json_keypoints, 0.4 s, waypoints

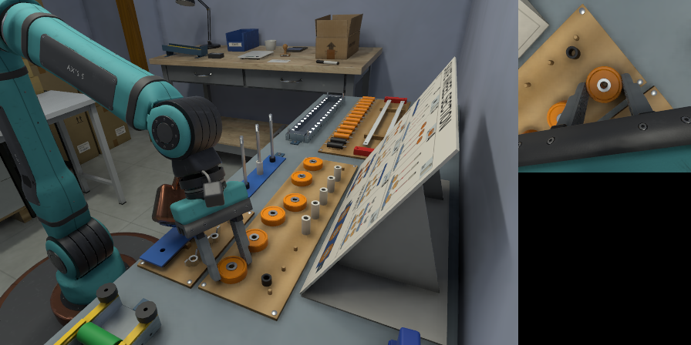R 638 -90 17, 33 -19 -93, -50 -87 0, 47. Camera 869 -404 397, -41 77 -49, 90 43 -6
{"arm": {"points": [598.9, -67.8, 128.5, 655.0, -61.4, 17.5, 621.8, -119.2, 17.4]}}

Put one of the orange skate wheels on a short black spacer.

{"arm": {"points": [595.0, -54.5, 161.4, 648.8, -52.2, 50.4, 620.3, -101.8, 50.3]}}
